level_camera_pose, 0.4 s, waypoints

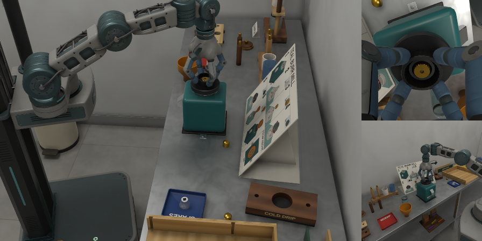R 56 852 1264, 0 100 0, -35 0 94, 50, tips 0 -34 156, 35 0 157, 0 35 157, -35 0 157. Base. Camera 1057, -2 64 77, 100 3 0
R514713566500600500465500594050t500500500i500500500m500500500r500500500 B500500500

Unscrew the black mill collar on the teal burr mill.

R514712566500600500406500534035t500522491i466500482m500465482r535500482
